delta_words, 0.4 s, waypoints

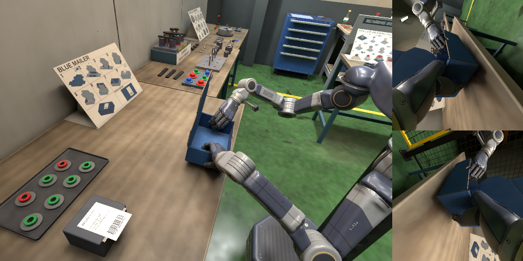R 134 577 800, -61 79 0, -17 -13 -98, 9, tips 16 43 125, 20 65 124, 4 68 124, -12 66 121, -28 84 109. L 82 578 562, -54 79 29, -30 14 -94, 7, tips 19 -44 124, 20 -64 124, 4 -67 124, -13 -66 121, -27 -68 109. Base. Camera 1481, 5 61 79, 100 -8 0

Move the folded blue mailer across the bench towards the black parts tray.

R left 4 down 3 near 3 tipaway 0 close 9t502517494i500500500m500500500r500500500l500500500 L left 2 down 3 away 6 tipaway 0 close 7t501485494i501502499m500500500r500501500l500501500 B581488482
